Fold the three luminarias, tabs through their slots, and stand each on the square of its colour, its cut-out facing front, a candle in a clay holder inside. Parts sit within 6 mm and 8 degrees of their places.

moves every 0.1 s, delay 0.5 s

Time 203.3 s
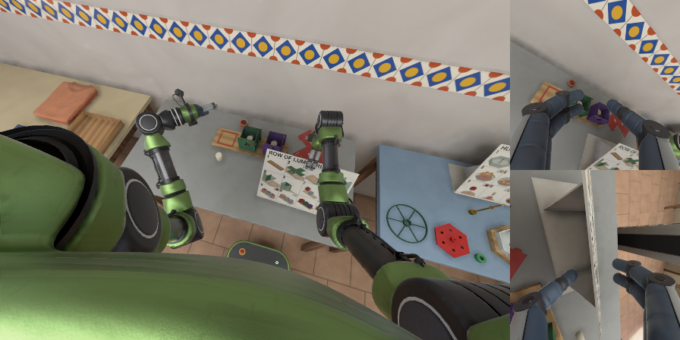C563 R562686352485587454473451417049t500466646i512532647m488533647e559637277 L454638389542554573585449489033t500526645i512476646m488476646e444649274

Rt500505500i500494500m500495500
Rt500505500i500494500m500495500
Rt500505500i500494500m500495500
Rt500505500i500494500m500495500
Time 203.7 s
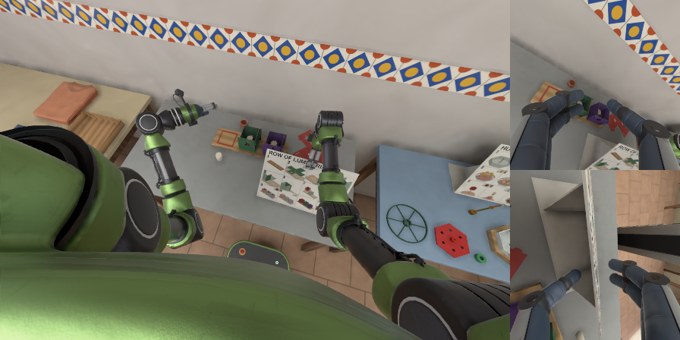C563 R562686352485587454473451417036t500473646i512525647m488526647e559637277 L454638389542554573585449489033t500526645i512476646m488476646e444649274

Rt500505500i500494500m500495500
Rt500505500i500494500m500495500
Rt500505500i500494500m500495500
Rt500505500i500494500m500495500
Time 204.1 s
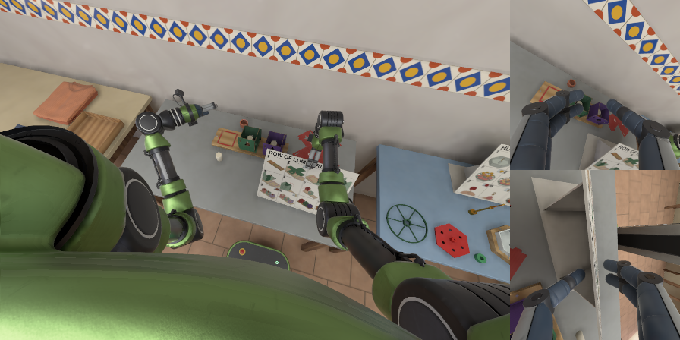C563 R562686352485587454473451417024t500479646i512519647m488521647e559637277 L454638389542554573585449489033t500526645i512476646m488476646e444649274

Rt500505500i500494500m500495500
Rt500505500i500494500m500495500
Rt500505500m500495500
Rt500505500i500499499m500495500
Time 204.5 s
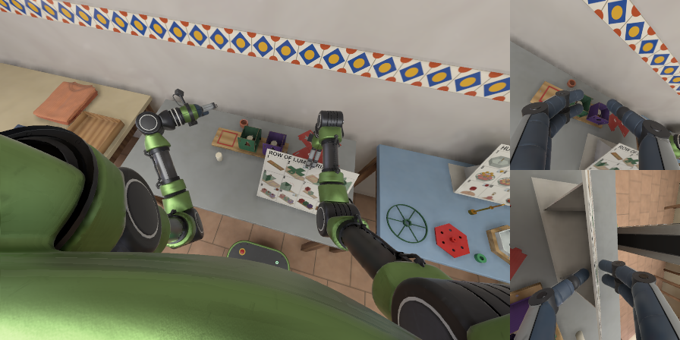C563 R562686352485587454473451417013t500484646i512513647m488516647e559637277 L454638389542554573585449489033t500526645i512476646m488476646e444649274

Rt500500499m500495500
Rt500507497i500492497m500496498
Rt500517491i500483493m500489494
Rt500526484i500476488m500481489
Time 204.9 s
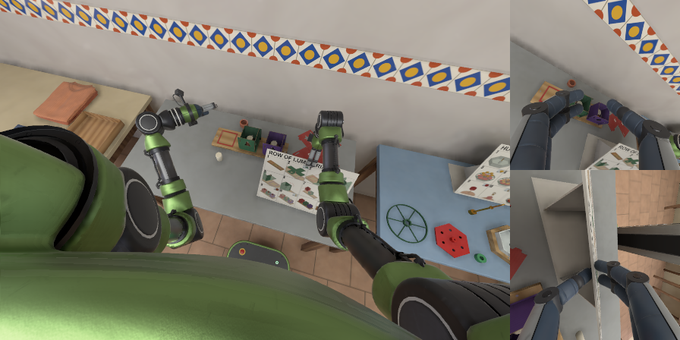C563 R562686352485587454473451417002t500490646i512507648m488510647e559637277 L454638389542554573585449489033t500526645i512476646m488476646e444649274

Rt500528483i500476487m500480489
Rt500527483
Ri500476487
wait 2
R501498499
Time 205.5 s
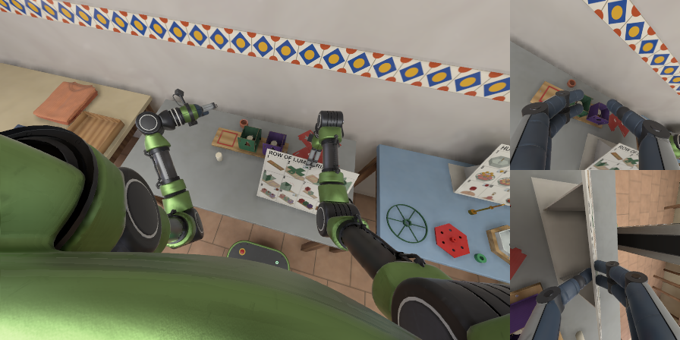C563 R562686352485587454473451417000t500492645i512506647m488506646e559637277 L454638389542554573585449489033t500526645i512476646m488476646e444649274

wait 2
R498494492
R495490484
R492485475
R491482471
R491480469
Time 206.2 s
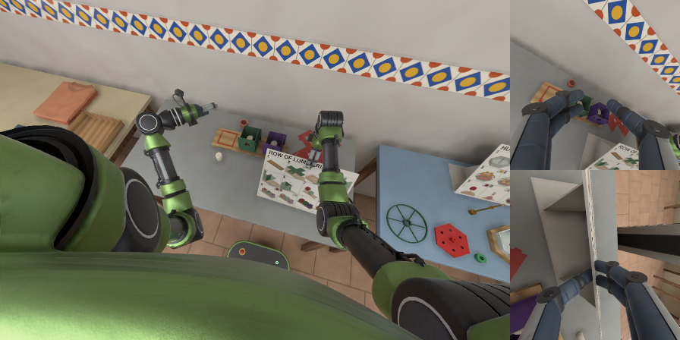C563 R562686352485587454473451417000t500492645i512506647m488506646e559637277 L454638389542554573585449489033t500526645i512476646m488476646e444649274

R491478470
R491475475
R489474480t500525485i500475486m500480489
R479479486
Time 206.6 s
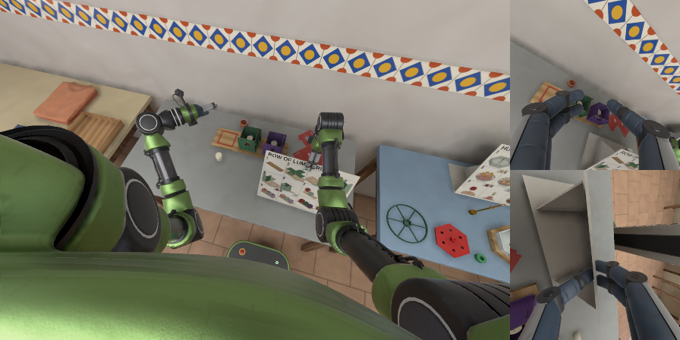C563 R560682346485588454473452417000t500493644i512506647m488506646e558640271 L454638388542554573585449489033t500526645i512476646m488476646e444649274

R468486490499499500500
R457493493
R451496494
R448498494499499501500
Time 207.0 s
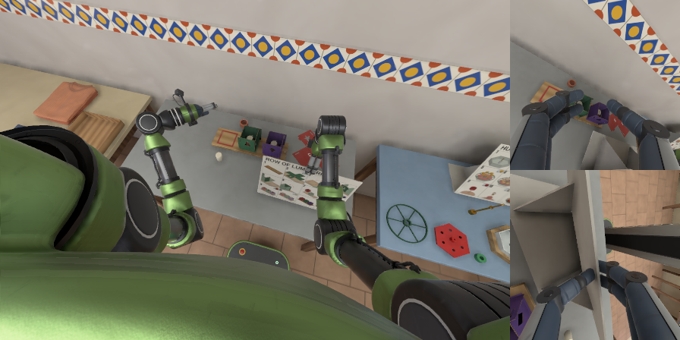C563 R557674337485588455473452416000t500493644i512506647m488507646e557643265 L454638389542554573585449489033t500526645i512476646m488476646e444649274

R447498494500499501500
R448499494
R448498495500499500500
R449498495
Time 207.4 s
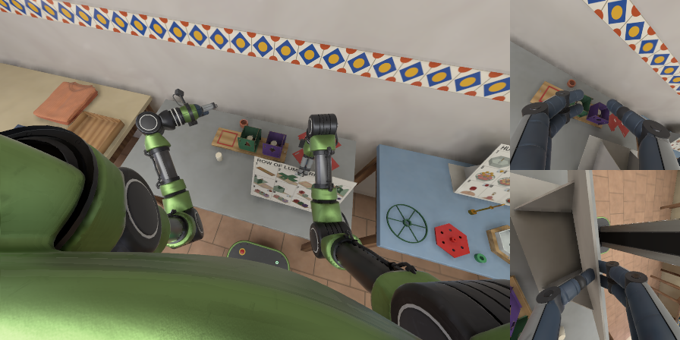C563 R546671335486588454474452417000t500493644i512506647m488507646e554643265 L454638389542554573585449489033t500526645i512476646m488476646e444649274

R450498496
R455499496
R461499498
R465498499t500524486m500479488
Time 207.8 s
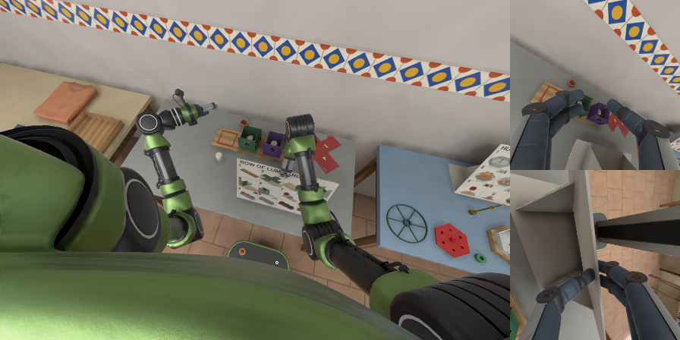C563 R526671333486587453475451416000t500493644i512506647m488507646e547643265 L454638389542554573585449489033t500526645i512476646m488476646e444649274

R468498500
R469498501500501501500
R469498501
R469499501
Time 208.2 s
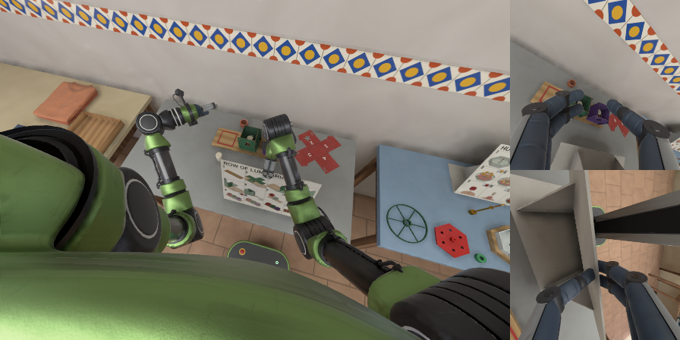C563 R510671333487587453475451416000t500493644i512506647m488507646e542641267 L454638389542554573585449489033t500526645i512476646m488476646e444649274

R469498501
R469498502501501500500
R469498502
R470499502
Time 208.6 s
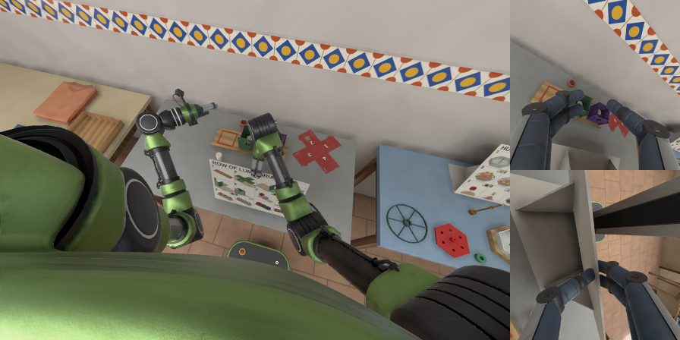C563 R499671333486587453475451417000t500493644i512506647m488507646e537639269 L454638389542554573585449489033t500526645i512476646m488476646e444649274

R472501502500501501500
R479506504
R486512506
R495516508t500523487i500474485
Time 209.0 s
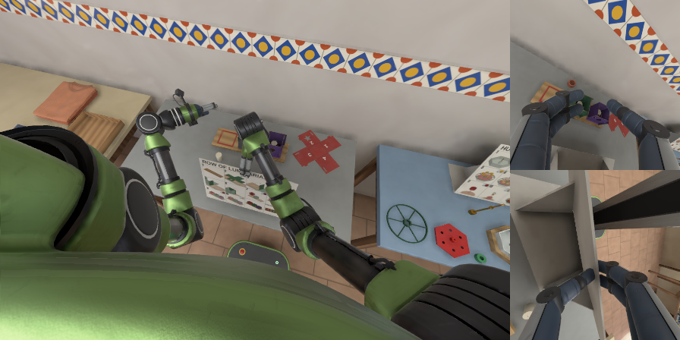C563 R488671334486587454474451417000t500493644i512506647m488507646e532636272 L454638389542554573585449489033t500526645i512476646m488476646e444649274

R501518509
R505515512
R506510516
R507508520
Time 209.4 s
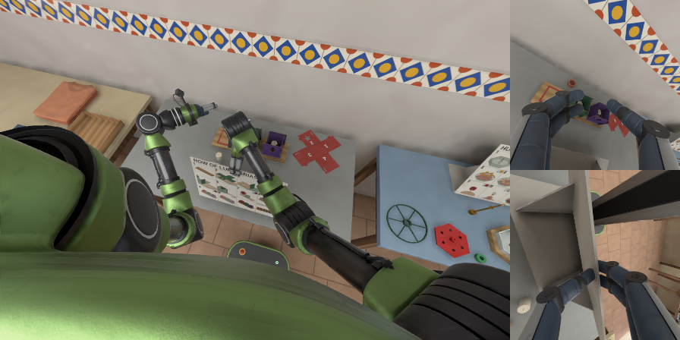C563 R480672336485587453474451417000t500493644i512506647m488507646e529634274 L454638389542554573585449489033t500526645i512476646m488476646e444649274

R508507522
R508507521
R507507518
R506506514
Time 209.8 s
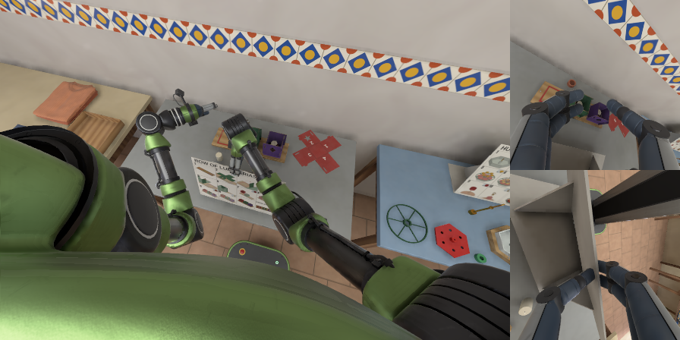C563 R480679340485587453474451417000t500493644i512506647m488507646e528632277 L454638389542554573585449489033t500526645i512476646m488476646e444649274

R506506512
R506506512
R506506512
R505506512
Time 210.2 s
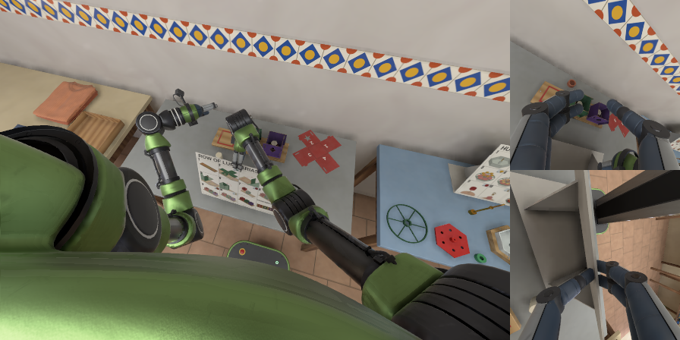C563 R483682348485587453474451417000t500493644i512506647m488506646e527628283 L454638389542554573585449489033t500526645i512476646m488476646e444649274

R505507511t500518491i500480490m500484492
R505507511t500507497i500493497m500494497
R505506510t500499500i500501500m500501500
R504504506t500498499i500502500m500502500
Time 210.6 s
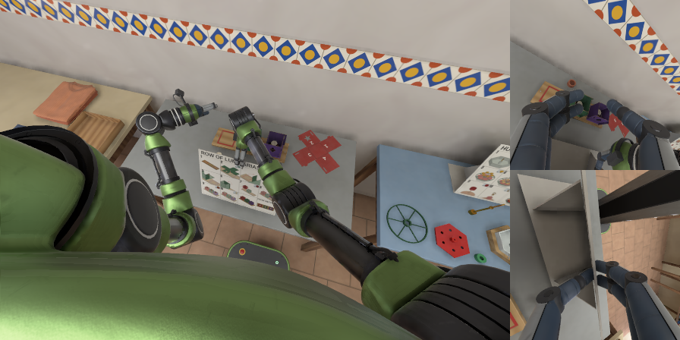C563 R484684353485587453474451417000t500492644i512506647m488506646e527625286 L454638388542554573585449489033t500526645i512476646m488476646e444649274

R502502502t500497500i500503500m500503500
Rt500496500i500503500m500503500
Rt500488501i500514499m500512500
Rt500482501i500521498m500521500
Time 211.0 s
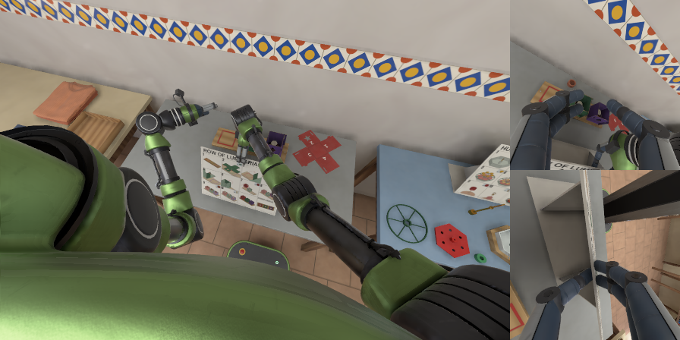C563 R486686357485587453474451417000t500491645i512507647m488507646e527621290 L454638388542554573585449489033t500526645i512476646m488476646e444649274

Rt500485501i500520498
Rt500491500i500510499m500510500
R501498498i500502500m500502500
R501493500i500498501
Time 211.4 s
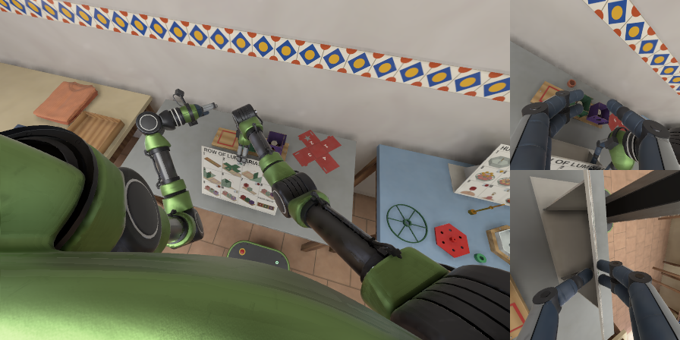C563 R486687358485587453474451417007t500488645i512512648m488512647e527620291 L454638389542554573585449489033t500526645i512476646m488476646e444649274

R502486503
R503478507m500499500
R505472510
R505469511
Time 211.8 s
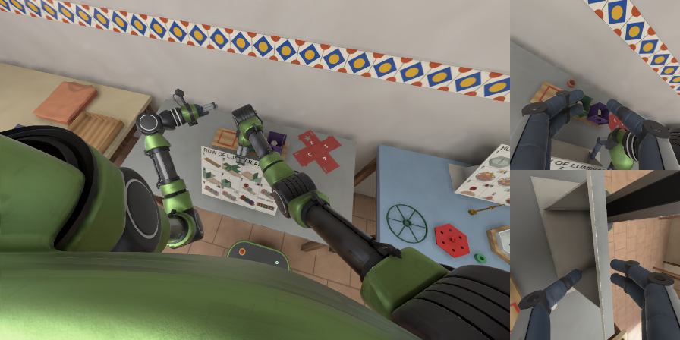C563 R486687358485587454474451417041t500471645i512530646m488529647e527621291 L454638388542554573585449489033t500526645i512476646m488476646e444649274

R505468511
R504472509
R504478506
R503486503
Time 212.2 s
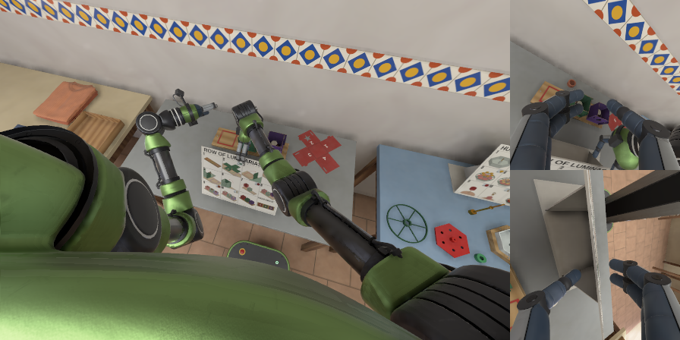C563 R487681360485587454474451417040t500471645i512528647m488528647e527619293 L454638389542554573585449489033t500526645i512476646m488476646e444649274

hold
hold
hold
hold
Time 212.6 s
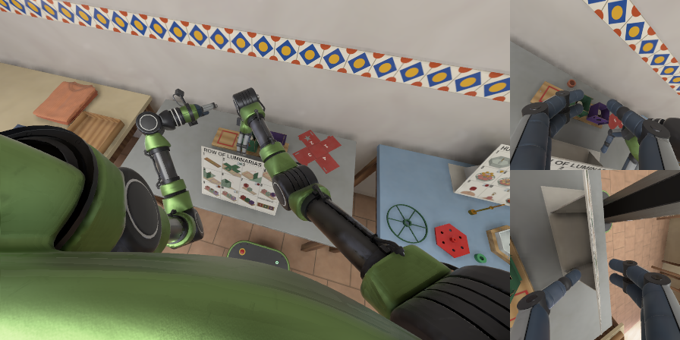C563 R488672364484587454474451417040t500471645i512528647m488528647e527616295 L454638388542554573585449489033t500526645i512476646m488476646e444649274

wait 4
R507501497500503499500t500491500i500508500m500508500
R515502496501507498500t500488500i500512500m500512500
R526504494501511496500
R535505492501515496500
R543507491501518495500
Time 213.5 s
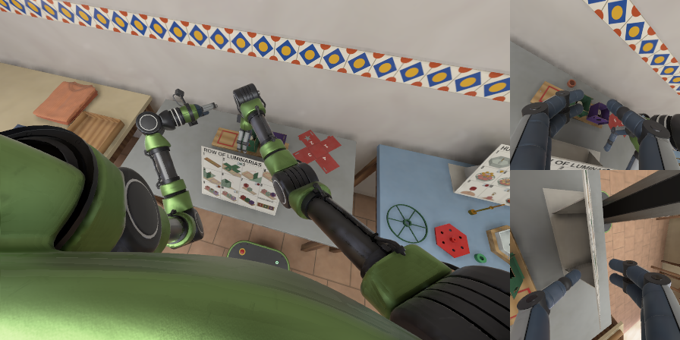C563 R488670365485587454474451417040t500471645i512528647m488528647e527615296 L454638388542554573585449489033t500526645i512476646m488476646e444649274

R548507490501520494500
R550508490501521493500
R550508489501522493500
R550508490501522494500
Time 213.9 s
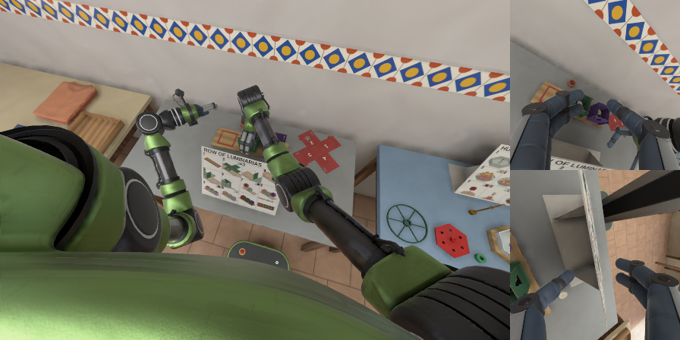C563 R495672363483588456463453420062t500460645i512539647m488539647e530620293 L454638388542554573585449489033t500526645i512476646m488476646e444649274

R550508490501521494500
R550508490501521493500
R550509490501521493500
R550509490501522493500
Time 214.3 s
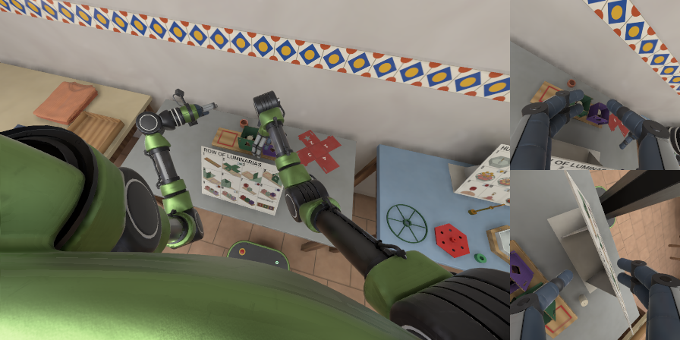C563 R511675361479590462441457431063t500459645i512540647m488540647e538628287 L454638388542554573585449489033t500526645i512476646m488476646e444649274

R550509491501522494500
R550509491501522494500
R550509491501521493500
R550509491501521493500
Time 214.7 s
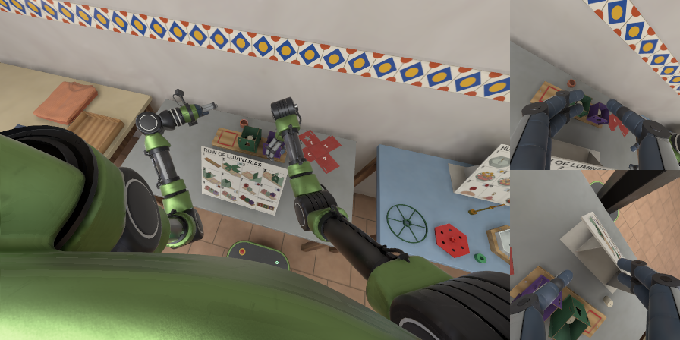C563 R528678358477592469423463448063t500459645i512540647m488540647e545633282 L454638389542554573585449489033t500526645i512476646m488476646e444649274

R550509491501521493500
R550509491501522494500
R550509491501522494500
R550509491501522493500
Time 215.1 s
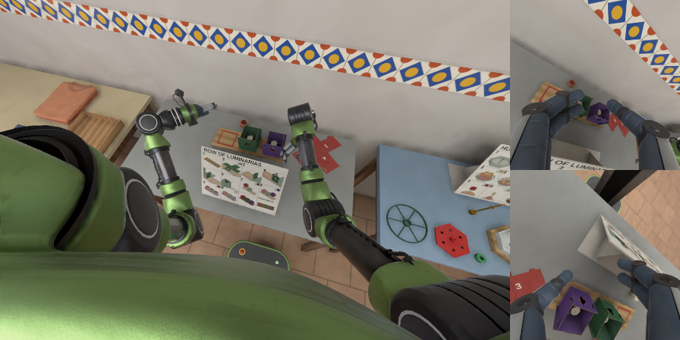C563 R545681355476594477410470469063t500459645i512540647m488540647e551636278 L454638389542554573585449489033t500526645i512476646m488476646e444649274

R550509491501521493500
R550509491501521493500
R549509491501521493500
R549509491501522493500
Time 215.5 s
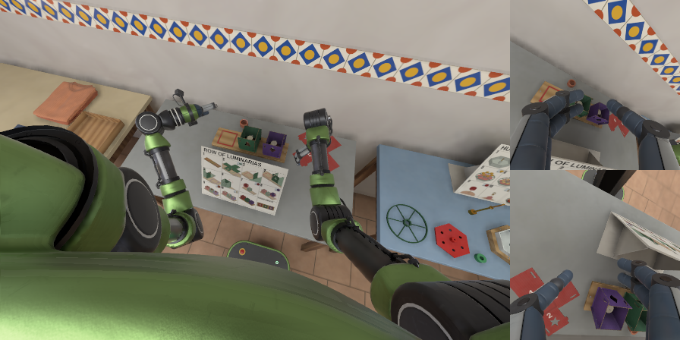C563 R559684353478596483403476490063t500459645i512540647m488540647e555638276 L454638389542554573585449489033t500526645i512476646m488476646e444649274

R549509492501522494500
R549509494501522494500
R549510494501522494500
R549510495501522493500
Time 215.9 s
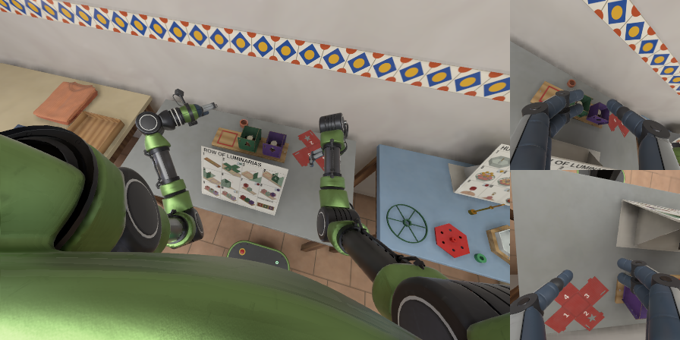C563 R578688351482598490403484518063t500459645i512540647m488540647e561639274 L454638389542554573585449489033t500526645i512476646m488476646e444649274

R549509494501521493500
R549509493501521493500
R548509491501521494500
R546508490502520494500
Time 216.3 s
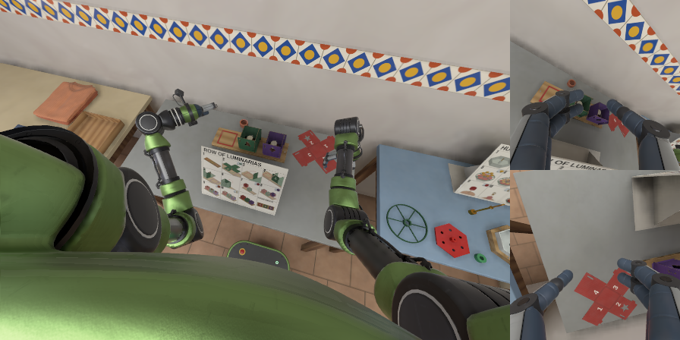C563 R595691349487599495410490543063t500459645i512540647m488540647e566638275 L454638389542554573585449489033t500526645i512476646m488476646e444649274

R542507489501518494500
R533505491501515495500
R524503493500511496500
R514501495
